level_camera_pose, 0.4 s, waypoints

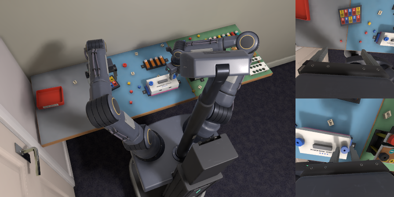R 193 1130 831, 0 100 0, 81 0 58, 32. L -178 965 675, 0 100 0, 94 0 35, 110. Base. Camera 1202, 3 86 51, 100 -4 0
R548782458500600500581500558032 L456741419500600500594500535110 B500500500

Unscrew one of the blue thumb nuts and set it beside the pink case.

R548783458501600500600499508032
